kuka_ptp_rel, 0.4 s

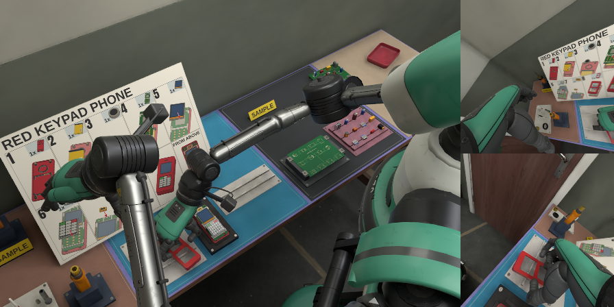R joints 56 18 -75 80 68 -49 -12, 460 89 24, -9 5 -99, 39 92 1, 30, tips 15 16 107, 16 79 107, 6 44 74, -10 40 66, -22 39 59. L joints 73 54 -46 110 60 -94 43, 520 224 349, 0 0 -100, -100 0 0, 96, tips 15 12 123, 21 -106 124, 4 -106 125, -13 -107 122, -28 -104 102. Torso joints 310. Base. Camera 164 511 956, 25 -60 -76, -91 -41 2

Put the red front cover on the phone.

R: PTP_REL {A1 -0.63, A2 -0.78, A3 0.04, A4 -2.37, A5 2.34, A6 0.97, A7 -5.52}
R: GRIP(29.8)
